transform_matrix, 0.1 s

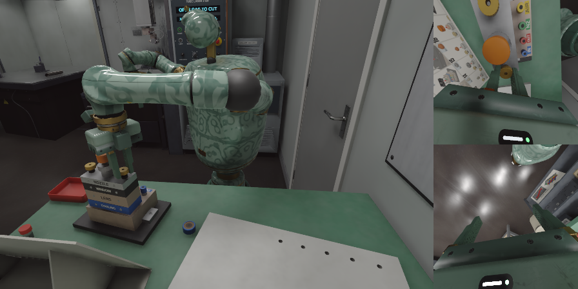R 294 -361 186, 0 0 -100, 0 100 0, 110. L 550 241 186, 0 0 -100, -99 -17 0, 23. Base. Camera 659 779 497, -54 -72 -44, -79 61 -2
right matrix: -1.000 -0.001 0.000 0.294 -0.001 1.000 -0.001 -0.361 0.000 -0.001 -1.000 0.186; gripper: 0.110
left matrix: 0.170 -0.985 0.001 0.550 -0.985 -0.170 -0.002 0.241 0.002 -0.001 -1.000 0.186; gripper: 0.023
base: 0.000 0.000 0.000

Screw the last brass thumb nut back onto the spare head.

left matrix: -0.329 -0.944 0.000 0.550 -0.944 0.329 -0.002 0.240 0.002 -0.001 -1.000 0.186; gripper: 0.000
